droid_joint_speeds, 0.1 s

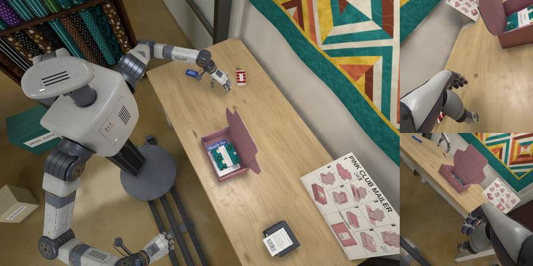R joints -3 51 8 108 90 -74 -54, 440 -329 958, 8 15 -98, 46 87 17, 16, tips 9 10 125, 20 40 114, 5 42 112, -11 44 112, -28 57 109. L joints -37 48 36 111 61 -56 -11, 373 523 907, 1 5 -100, -100 6 -1, 76, tips 15 -1 125, 21 -92 126, 4 -93 125, -12 -95 122, -27 -94 107. Torso joints 781. Base. Camera 592 -228 2021, -18 36 -92, 92 39 -2

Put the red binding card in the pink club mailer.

[0.00, 0.00, 0.00, 0.01, 0.00, 0.00, 0.00, 0.84, 0.000, 0.000, 0.000, 0.000, 0.000, 0.000, 0.000, 0.000, 0.000, 0.000, 0.000, 0.000, 0.000, 0.000, 0.000, 0.39, 0.24, -0.14, -0.74, 0.05, 0.10, -0.01, 0.17, 0.000, 0.000, 0.000, 0.000, 0.000, 0.000, 0.000, 0.000, 0.000, 0.000, 0.000, 0.000, 0.000, 0.000, 0.000, 0.000, 0.000, 0.000, 0.00]
